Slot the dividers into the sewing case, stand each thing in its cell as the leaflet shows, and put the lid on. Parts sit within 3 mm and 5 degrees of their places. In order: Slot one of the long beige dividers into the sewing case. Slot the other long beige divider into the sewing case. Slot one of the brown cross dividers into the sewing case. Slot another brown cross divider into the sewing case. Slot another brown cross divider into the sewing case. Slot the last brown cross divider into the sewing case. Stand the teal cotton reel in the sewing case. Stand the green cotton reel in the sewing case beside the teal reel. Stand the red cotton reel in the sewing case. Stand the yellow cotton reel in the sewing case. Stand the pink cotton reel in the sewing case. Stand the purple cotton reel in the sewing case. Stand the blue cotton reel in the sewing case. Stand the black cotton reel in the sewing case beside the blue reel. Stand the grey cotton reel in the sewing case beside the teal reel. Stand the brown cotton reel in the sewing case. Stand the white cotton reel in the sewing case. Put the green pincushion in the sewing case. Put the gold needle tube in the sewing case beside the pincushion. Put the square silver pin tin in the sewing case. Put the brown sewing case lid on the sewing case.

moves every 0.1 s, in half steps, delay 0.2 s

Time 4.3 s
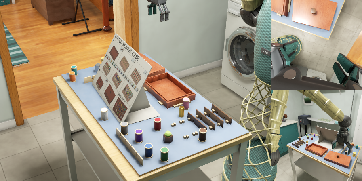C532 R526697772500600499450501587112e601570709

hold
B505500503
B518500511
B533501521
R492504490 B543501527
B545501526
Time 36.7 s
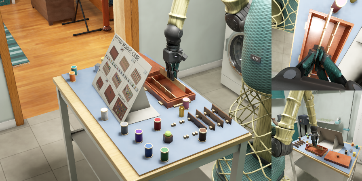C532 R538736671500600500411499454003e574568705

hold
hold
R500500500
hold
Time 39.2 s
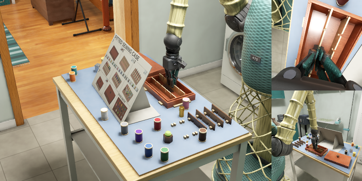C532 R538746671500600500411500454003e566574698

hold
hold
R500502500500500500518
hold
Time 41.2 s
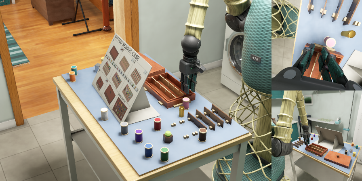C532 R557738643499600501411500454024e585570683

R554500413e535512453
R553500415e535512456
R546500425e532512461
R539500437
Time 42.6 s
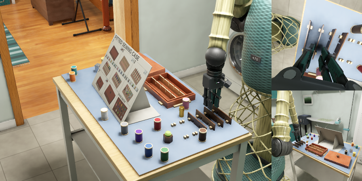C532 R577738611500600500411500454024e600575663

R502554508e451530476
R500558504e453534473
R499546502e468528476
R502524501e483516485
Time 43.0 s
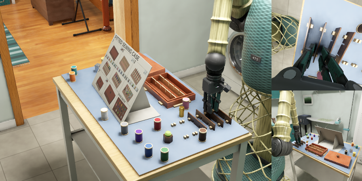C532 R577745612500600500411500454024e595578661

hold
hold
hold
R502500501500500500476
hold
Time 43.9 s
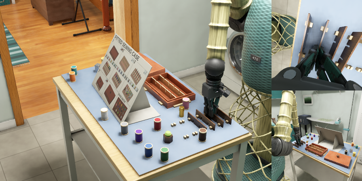C532 R577750612500600500411500454003e590582657

R500478500
R500458500500502500500
R497450505500516500500
R493454512500530500500
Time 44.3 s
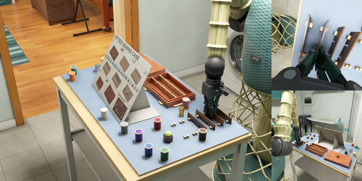C532 R577747612500600500411500454003e591581659

R487462518500536500500
R480470526500536500500
R476478532500536500500
R474484536500536500500
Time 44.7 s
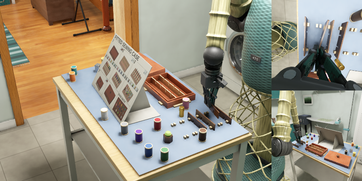C532 R575737615500600500403500475003e595574666

R473488538500536500500
R474490536500536500500
R475494539502536501500
R474496540502536501500
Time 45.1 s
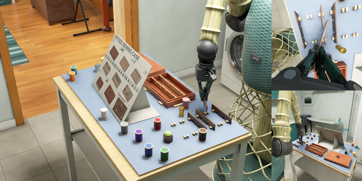C532 R569734623500600499400500502003e596571672

R473496538500536500500
R473498538500536500500
R472500539500536500500
R473500538502536501500
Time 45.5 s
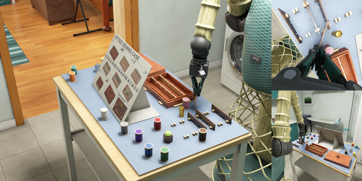C532 R563733631501600499404501529003e596569675

R473498538502536501500
R475500539501536503500
R475502539499536502500
R473502538500536500500
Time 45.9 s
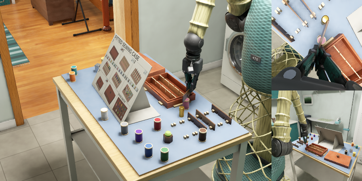C532 R557733640500600500416500555003e596568677

R472502539500536500500
R473502538502536501500
R473504538502536501500
R477508535500534500500
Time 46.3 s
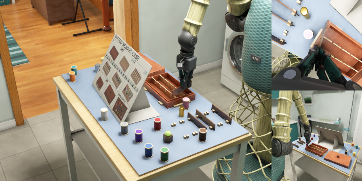C532 R551734648500600499434501575003e594568679

R481514528500524500500
R486516520502514501500
R495510509502508501500
hold
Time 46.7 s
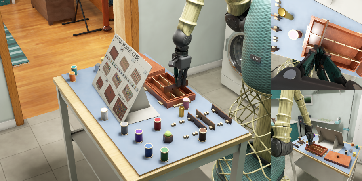C532 R546736655500600500452501588003e591569679

hold
hold
hold
hold
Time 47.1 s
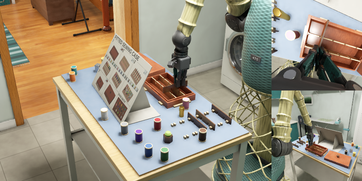C532 R546737656500600500454500589003e590570678

hold
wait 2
R501506498502500497500
R501510498502500492500
R499512497503500490500
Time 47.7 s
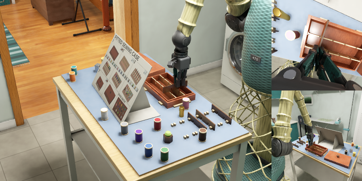C532 R546737656500600500454500589003e590570678

R497508498504500493500
R497504498
R499504497499500502500
R500508500497500505500
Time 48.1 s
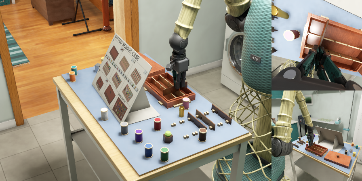C532 R546739656506600503454500589003e587572676

R502512501495500509500
R502514501496500507500
R503514499498500503500
R503516499
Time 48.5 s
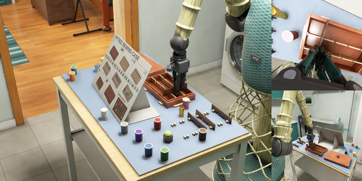C532 R546741656502600501454500589003e586572676

R502516501
R502510501
hold
hold
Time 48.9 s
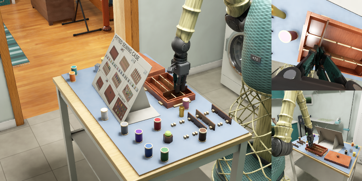C532 R546744656501600500454500589003e583574675

hold
hold
R500508500
R500518500
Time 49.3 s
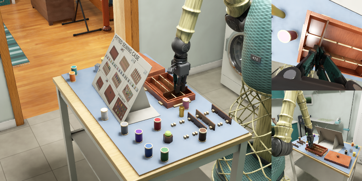C532 R546745656501600500454500589003e582574675

R500518500
R500512500
R500506500
hold
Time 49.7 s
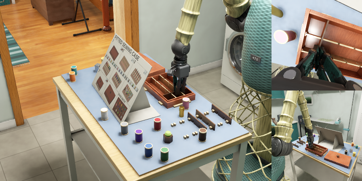C532 R546748656501600500454500589003e580576674

hold
R501500498499500502518
hold
hold
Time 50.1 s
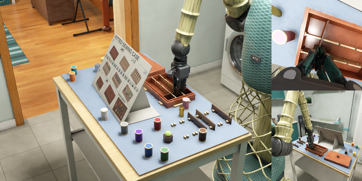C532 R546748656501600500454500589003e579577673

hold
hold
hold
R502478501
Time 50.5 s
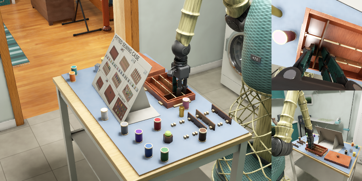C532 R546749655500600500454501589024e579577674

R502458501500498500500
R506454497502484501500
R512462488503470499500e540478512
R520476477501464498500e530486508
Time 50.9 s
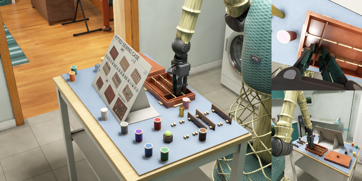C532 R546744656500600499454501589024e583574676

R529488471500464500500
R534494469500464500500
R534496469500464500500
R533500468498464499500
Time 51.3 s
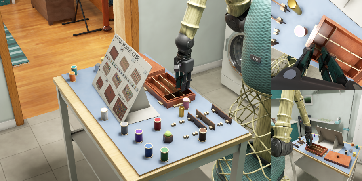C532 R550738651500600500433500574024e591570677

R534500466498464499500
R534500466501464498500
R533500468500464500500
R533500468500464500500
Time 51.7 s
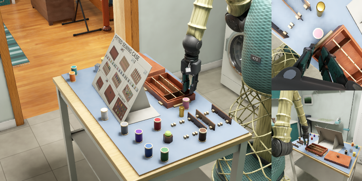C532 R558738644500600500415500553024e593570676

R534500469498464499500
R534500469498464499500
R533500468501464498500
R534500466501464498500
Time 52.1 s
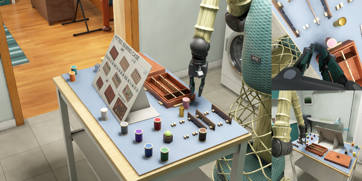C532 R565738637500600500404500528024e595570675

R534500466498464499500
R533500468498464499500
R534500469500464500500
R535500467500464500500
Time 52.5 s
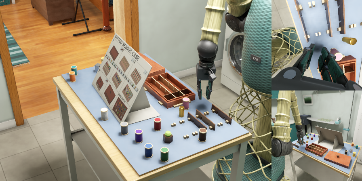C532 R573738630500600500400500500024e596570673

R534500466500464500500
R533500468498464499500
R532500470498466499500
R530500473501474498500
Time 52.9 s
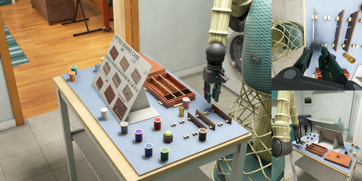C532 R580738623500600500404500473024e598571670

R525500478501484498500
R513500487
hold
hold
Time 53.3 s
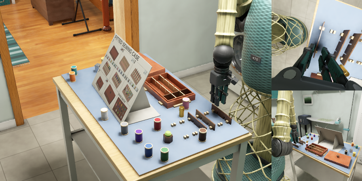C532 R586738617500600501411500454024e598572668

hold
hold
hold
hold
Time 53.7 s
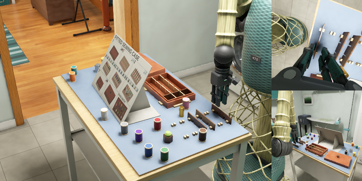C532 R587738617500600500411500454024e598572668

hold
Re480502507
Re459504515
R500500500e452506518
Re451508520
Re449510519
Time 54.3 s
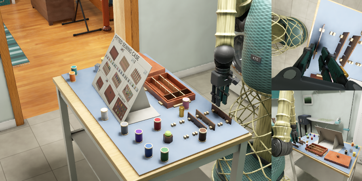C532 R587738617500600500411500454024e594573670

Re447512520
R500502500e444514520
R500516500e448522506
R501540503e473528475
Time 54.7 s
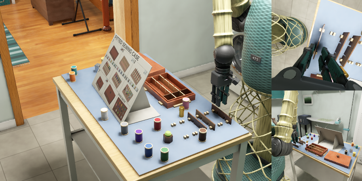C532 R587738617500600500411500454024e583575674

R502554501e498526452
R503550499499500502500e509524450
R502532501e509516466
R499514502e506506485
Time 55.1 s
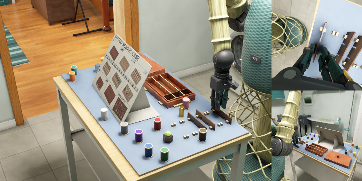C532 R587745617501600500411501454024e576580670

Re504500498
hold
hold
R502498501500500500476
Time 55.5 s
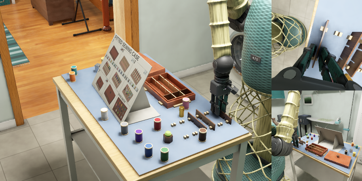C532 R587750617500600500411500454024e577583665

hold
R500500500
hold
hold
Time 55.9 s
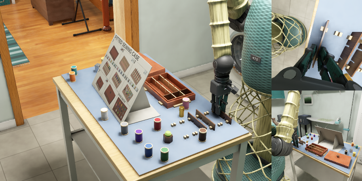C532 R587749617500600500411500454008e577582666

hold
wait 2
R500480500
R499458502500502500500
R492448509500516500500
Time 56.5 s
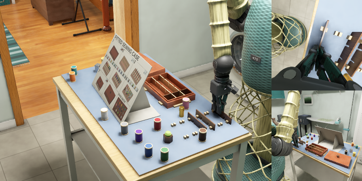C532 R587749617500600500411500454003e577582666

R485450517500530500500
R476460525500536500500
R469472533500536500500
R463480539500536500500
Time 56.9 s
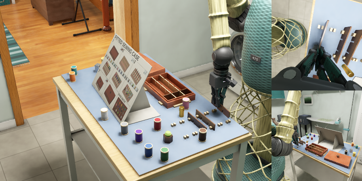C532 R585739619500600499406500465003e577576676

R462486540502536501500
R461490542502536501500
R461492542502536501500
R460494541500536500500
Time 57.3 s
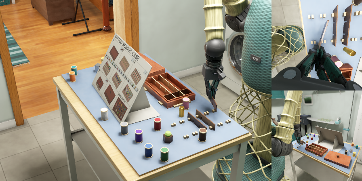C532 R577735627500600499400500492003e578572685

R460496541500536500500
R461498542502536501500
R462498540502536501500
R462498540500538500500
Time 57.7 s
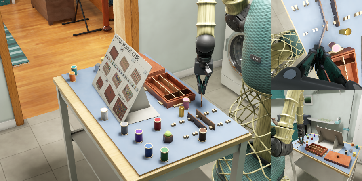C532 R568733636500600500402500519003e578570692

R461500542500536500500
R461502542502536501500
R461500542502536501500
R462500540501536503500
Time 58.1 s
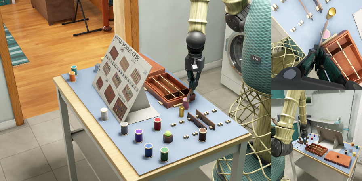C532 R560733645501600500411501546003e578568696

R461500542501536503500
R460502541502536501500e491500516
R460502541500536500500e485502517
R461506542500536500500e489502510
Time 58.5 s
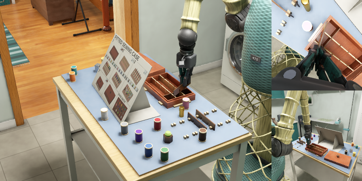C532 R551734655500600500427500568003e578567699

R465508540502534501500e490504506
R474512529502524501500e490506497
R483514518502514501500e490508489
R491510507e494506490
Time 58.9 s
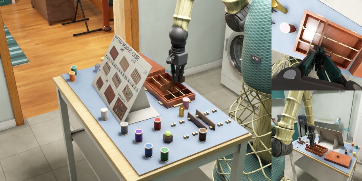C532 R543735664501600500448500586003e574568703

R499504502500502500500e499502495
Re501500498
hold
hold
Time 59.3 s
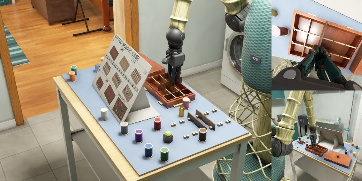C532 R540737666501600500454500589003e573569702

hold
hold
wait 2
R498504499501500498500
R498508499503500495500
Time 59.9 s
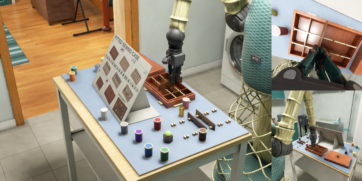C532 R540737666501600500454500589003e573569702

R498510499504500493500
R498508499504500493500
R498506499
R497504498500500500500
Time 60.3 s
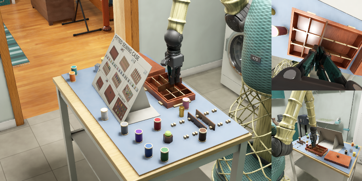C532 R540739666505600502454500589003e570571701

R499508497497500505500
R503512499495500509500
R504514500496500507500
R502514501498500503500
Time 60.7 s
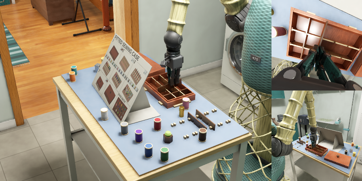C532 R540741666503600501454500589003e568572700

R502516501
R502514501
R500508500
R500504500
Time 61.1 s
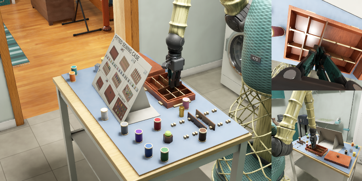C532 R540744666500600500454500589003e568573697

hold
hold
R501460498
R498422503
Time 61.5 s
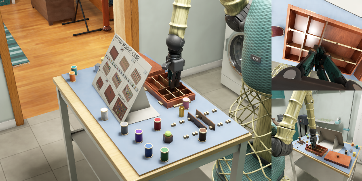C532 R540745666500600500454500589003e568574696

R490414524500498500500
R480434549
R467464571500496500500e509482587
R460488588502496501500e490496580
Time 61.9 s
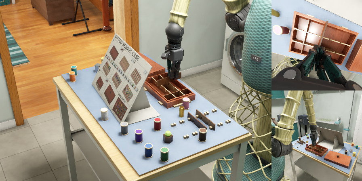C532 R539730670500600500453500588003e576567707

R458498596502496501500e485502572
R458498596502496501500
R459498594502496501500
R459500594502496501500
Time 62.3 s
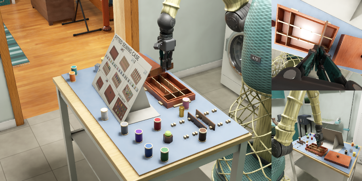C532 R530727689500600499451501587003e575565726

R458504596502496501500
R460510592502496501500
R470526571503496502500
R481544544503496502500
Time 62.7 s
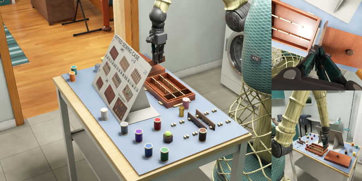C532 R521728709500600499448501585003e573567743

R490544517
R495534504e468518488
R502524501e476514490
R503520499e481510489
